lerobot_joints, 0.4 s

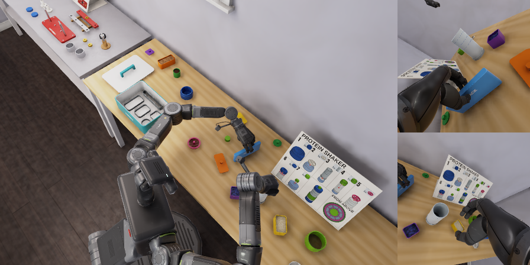R joints 135 36 -94 100 -88 87 -117, 488 -125 308, 0 0 -100, 100 0 0, 40, tips 15 20 124, 24 74 125, 6 75 125, -10 40 66, -21 39 60. L joints 86 45 -79 71 131 -58 -78, 605 174 70, 24 -31 -92, -7 94 -33, 15, tips 15 -30 124, 24 -60 125, 6 -60 125, -10 -40 60, -21 -39 54. Torso joints 232. Base. Camera 79 -435 1435, 20 50 -84, 93 -36 0
{"right_j1.pos": 135.4, "right_j2.pos": 36.5, "right_j3.pos": -93.9, "right_j4.pos": 99.9, "right_j5.pos": -88.2, "right_j6.pos": 87.5, "right_j7.pos": -116.7, "right_grip.pos": 41, "right_thumb_x.pos": 15.0, "right_thumb_y.pos": 19.6, "right_thumb_z.pos": 124.2, "right_index_x.pos": 23.6, "right_index_y.pos": 74.2, "right_index_z.pos": 125.4, "right_middle_x.pos": 5.9, "right_middle_y.pos": 74.6, "right_middle_z.pos": 125.2, "right_ring_x.pos": -10.0, "right_ring_y.pos": 40.1, "right_ring_z.pos": 66.2, "right_little_x.pos": -21.0, "right_little_y.pos": 39.4, "right_little_z.pos": 59.7, "left_j1.pos": 86.4, "left_j2.pos": 45.3, "left_j3.pos": -79.0, "left_j4.pos": 70.8, "left_j5.pos": 131.5, "left_j6.pos": -57.7, "left_j7.pos": -77.7, "left_grip.pos": 15, "left_thumb_x.pos": 15.3, "left_thumb_y.pos": -30.2, "left_thumb_z.pos": 123.9, "left_index_x.pos": 23.6, "left_index_y.pos": -59.9, "left_index_z.pos": 125.1, "left_middle_x.pos": 5.7, "left_middle_y.pos": -60.0, "left_middle_z.pos": 124.8, "left_ring_x.pos": -9.5, "left_ring_y.pos": -39.7, "left_ring_z.pos": 59.8, "left_little_x.pos": -20.9, "left_little_y.pos": -39.1, "left_little_z.pos": 54.0, "t1.pos": 231.6, "forward.pos": 0.0, "left.pos": 0.0, "turn_left.pos": 0.0}

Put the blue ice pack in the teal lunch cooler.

{"right_j1.pos": 135.6, "right_j2.pos": 36.5, "right_j3.pos": -93.8, "right_j4.pos": 99.9, "right_j5.pos": -88.1, "right_j6.pos": 87.6, "right_j7.pos": -116.8, "right_grip.pos": 41, "right_thumb_x.pos": 15.1, "right_thumb_y.pos": 19.5, "right_thumb_z.pos": 124.2, "right_index_x.pos": 23.6, "right_index_y.pos": 74.4, "right_index_z.pos": 125.4, "right_middle_x.pos": 5.9, "right_middle_y.pos": 74.6, "right_middle_z.pos": 125.1, "right_ring_x.pos": -10.2, "right_ring_y.pos": 40.2, "right_ring_z.pos": 65.7, "right_little_x.pos": -21.4, "right_little_y.pos": 39.7, "right_little_z.pos": 58.9, "left_j1.pos": 96.1, "left_j2.pos": 54.3, "left_j3.pos": -87.1, "left_j4.pos": 86.8, "left_j5.pos": 118.6, "left_j6.pos": -40.0, "left_j7.pos": -49.1, "left_grip.pos": 0, "left_thumb_x.pos": 16.2, "left_thumb_y.pos": -41.3, "left_thumb_z.pos": 120.7, "left_index_x.pos": 22.7, "left_index_y.pos": -54.2, "left_index_z.pos": 123.3, "left_middle_x.pos": 5.5, "left_middle_y.pos": -55.4, "left_middle_z.pos": 123.0, "left_ring_x.pos": -9.5, "left_ring_y.pos": -40.7, "left_ring_z.pos": 57.0, "left_little_x.pos": -21.0, "left_little_y.pos": -40.3, "left_little_z.pos": 51.3, "t1.pos": 230.4, "forward.pos": 0.0, "left.pos": 0.0, "turn_left.pos": 0.0}
